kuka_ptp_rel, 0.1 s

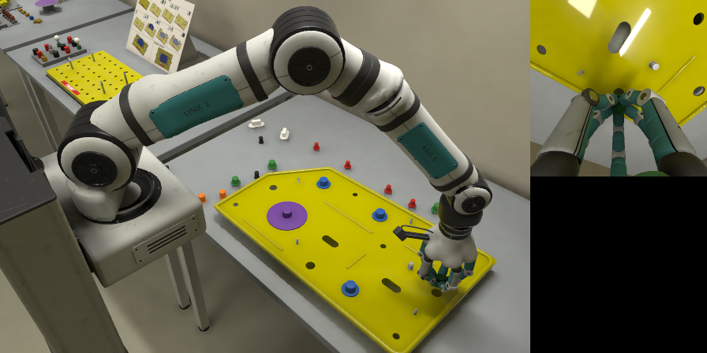R joints 36 60 80 0 40 -20, 557 -359 51, 0 1 -100, 96 -28 -1, 15, tips 0 -15 145, 15 -5 145, 9 13 145, -9 12 145, -14 -5 145. Torso joints 875. Base. Camera -93 -666 885, 44 63 -64, 79 -61 -6

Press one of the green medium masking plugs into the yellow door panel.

PTP_REL {A1 -0.05, A2 0.95, A3 -0.57, A4 0.01, A5 -0.39, A6 0.05}
GRIP(0.0)
